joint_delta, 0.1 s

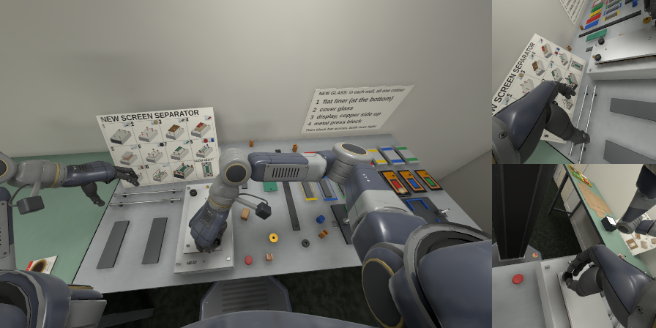R joints 14 70 -86 108 98 -74 -46, 234 65 134, 0 0 -100, -71 70 0, 10, tips 15 34 124, 23 59 125, 7 59 126, -10 40 66, -22 39 60. L joints 85 55 -57 101 85 -99 -44, 393 360 173, 0 0 -100, -65 76 0, 86, tips 15 4 125, 23 -97 126, 7 -97 125, -10 -40 66, -22 -39 60. Torso joints 568. Base. Head -6 52. Camera 108 -7 623, 62 -6 -78, -10 -99 0

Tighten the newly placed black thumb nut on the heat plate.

R401517523387596370240499t500500500i500500500m500500500r500500500l500500500 L501499500500500500499499t500500500i500500500m500501500r500500500l500500500 B500500500
